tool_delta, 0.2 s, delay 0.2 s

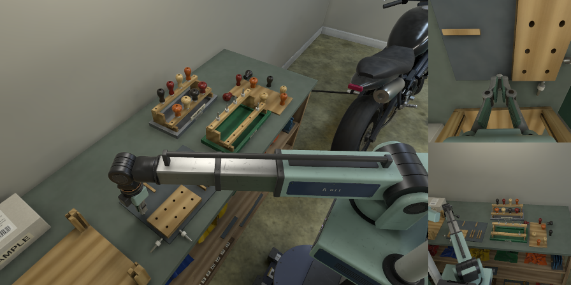R -256 814 440, 0 100 0, 82 0 -58, 7. Base. Camera 1732, -1 74 68, 100 1 0

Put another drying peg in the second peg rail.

R572509449500500500493 B500500500
